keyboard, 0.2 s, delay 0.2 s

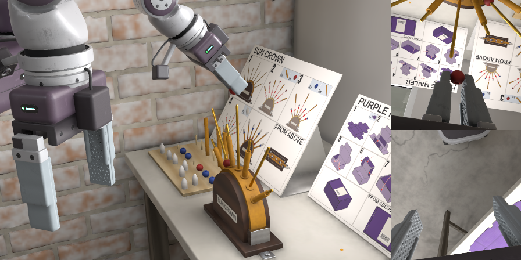R -138 243 502, 0 100 0, 38 0 92, 94. L 62 258 967, 60 76 24, -36 -1 93, 17. Base. Camera 1317, -2 34 94, 100 5 0

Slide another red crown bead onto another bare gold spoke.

L> d1 f2 s1 x4
